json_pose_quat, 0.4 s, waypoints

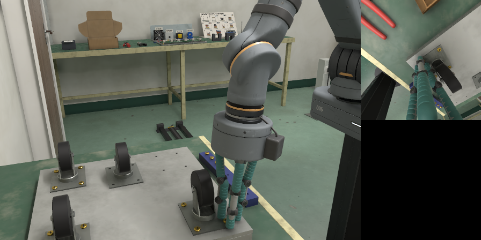R 528 198 826, 9 1 -100, 99 14 9, 19. Base. Camera 754 651 1215, -26 -90 -36, -96 29 -2
{"arm": {"position": [0.528, 0.198, 0.826], "rotation": [0.031, 0.655, 0.754, 0.034], "gripper": 0.019}, "base": [0.000, 0.000, 0.000]}

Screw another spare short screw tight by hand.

{"arm": {"position": [0.527, 0.199, 0.826], "rotation": [0.031, 0.647, 0.761, 0.035], "gripper": 0.000}}
